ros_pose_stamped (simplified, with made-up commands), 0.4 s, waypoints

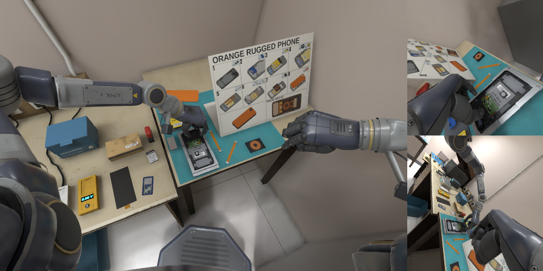R 350 -172 221, 23 40 -89, 11 90 43, 0, tips 21 44 80, 17 48 124, 6 43 74, -10 40 66, -22 39 60. L 474 75 52, 0 -1 -100, -31 95 -1, 20, tips 15 -23 124, 15 -71 125, 7 -43 74, -10 -40 66, -22 -39 59. Base. Head 6 56. Camera 104 7 603, 55 6 -83, 11 -99 0
right_pose: {position: {x: 0.3498, y: -0.1719, z: 0.2215}, orientation: {x: 0.079, y: 0.969, z: 0.212, w: 0.100}}
right_gripper: {position: 0.0000}
right_thumb: {thumb_x: 0.0212, thumb_y: 0.0441, thumb_z: 0.0803}
right_index: {index_x: 0.0174, index_y: 0.0475, index_z: 0.1241}
right_middle: {middle_x: 0.0058, middle_y: 0.0434, middle_z: 0.0741}
right_ring: {ring_x: -0.0102, ring_y: 0.0403, ring_z: 0.0660}
right_little: {little_x: -0.0223, little_y: 0.0387, little_z: 0.0599}
left_pose: {position: {x: 0.4742, y: 0.0754, z: 0.0525}, orientation: {x: 0.156, y: -0.988, z: 0.003, w: 0.001}}
left_gripper: {position: 0.0196}
left_thumb: {thumb_x: 0.0152, thumb_y: -0.0226, thumb_z: 0.1244}
left_index: {index_x: 0.0153, index_y: -0.0712, index_z: 0.1252}
left_middle: {middle_x: 0.0066, middle_y: -0.0431, middle_z: 0.0739}
left_ring: {ring_x: -0.0097, ring_y: -0.0403, ring_z: 0.0659}
left_little: {little_x: -0.0215, little_y: -0.0391, little_z: 0.0592}
base: {forward: 0.0000, left: 0.0000, turn_left: 0.000}
head: {pan: 0.106, tilt: 0.979}

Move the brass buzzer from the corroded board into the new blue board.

right_pose: {position: {x: 0.3493, y: -0.1722, z: 0.2216}, orientation: {x: 0.079, y: 0.969, z: 0.213, w: 0.100}}
right_thumb: {thumb_x: 0.0212, thumb_y: 0.0439, thumb_z: 0.0807}
right_index: {index_x: 0.0174, index_y: 0.0476, index_z: 0.1241}
right_middle: {middle_x: 0.0058, middle_y: 0.0429, middle_z: 0.0746}
right_little: {little_x: -0.0223, little_y: 0.0387, little_z: 0.0598}
left_pose: {position: {x: 0.4087, y: 0.1051, z: 0.0876}, orientation: {x: 0.155, y: -0.988, z: 0.003, w: 0.001}}
left_gripper: {position: 0.0194}
left_thumb: {thumb_x: 0.0151, thumb_y: -0.0232, thumb_z: 0.1244}
left_index: {index_x: 0.0150, index_y: -0.0705, index_z: 0.1252}
left_middle: {middle_x: 0.0065, middle_y: -0.0432, middle_z: 0.0739}
left_ring: {ring_x: -0.0098, ring_y: -0.0403, ring_z: 0.0650}
left_little: {little_x: -0.0214, little_y: -0.0391, little_z: 0.0592}
base: {forward: 0.0001, left: -0.0001, turn_left: 0.000}
head: {pan: 0.103, tilt: 0.977}
